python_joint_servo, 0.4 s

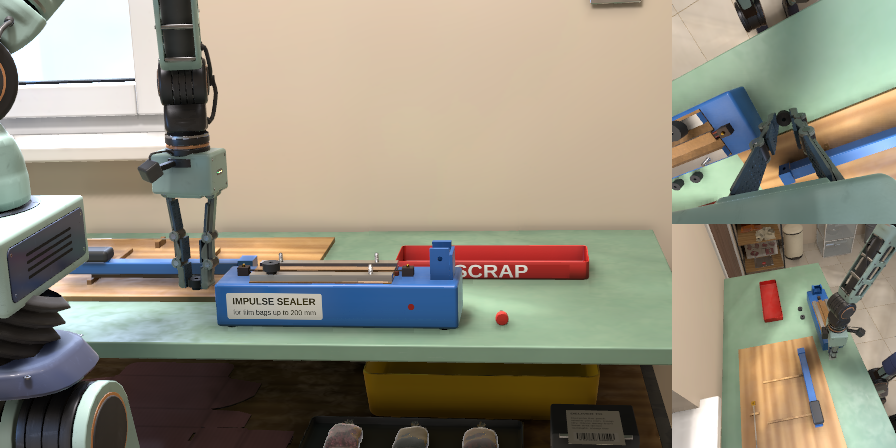R joints 42 42 26 120 -39 27 23, 416 -133 60, -1 1 -100, 16 99 1, 22. Torso joints 417. Base. Camera -1110 -613 504, 96 17 -23, 16 -99 -5
arm.servo_j([0.729, 0.731, 0.458, 2.093, -0.678, 0.477, 0.406])
arm.gripper.move(0.022)
torso.move(0.417)
base.move(0.000, 0.000, 0.000)

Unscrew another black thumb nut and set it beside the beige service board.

arm.servo_j([0.669, 0.804, 0.382, 2.075, -0.728, 0.403, 0.448])
arm.gripper.move(0.015)
